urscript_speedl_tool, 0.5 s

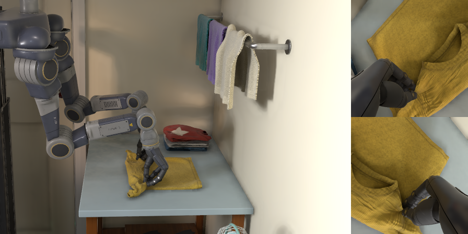R -67 718 1585, -41 91 -9, 89 42 18, 0, tips 15 40 125, 22 49 125, 7 49 127, -13 47 122, -28 49 109. L -108 716 1795, -41 91 -1, -91 -41 -2, 0, tips 15 -40 125, 22 -51 126, 4 -49 125, -13 -47 122, -27 -49 110. Base. Camera 740, 1 29 96, 100 -5 0

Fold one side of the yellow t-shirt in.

speedl(in_tool([0.000, 0.000, 0.000, 0.00, 0.00, 0.00]), a=5) # right
rq_move(254) # right
set_thumb([0.000, 0.000, 0.000]) # right
set_index([0.000, 0.000, 0.000]) # right
set_middle([0.000, 0.000, 0.000]) # right
set_ring([0.000, 0.000, 0.000]) # right
set_little([0.000, 0.000, 0.000]) # right
speedl(in_tool([0.000, 0.000, 0.000, 0.00, 0.00, 0.00]), a=5) # left
rq_move(255) # left
set_thumb([0.000, 0.000, 0.000]) # left
set_index([0.000, 0.000, 0.000]) # left
set_middle([0.000, 0.000, 0.000]) # left
set_ring([0.000, 0.000, 0.000]) # left
set_little([0.000, 0.000, 0.000]) # left
set_base([0.000, 0.000, 0.000])
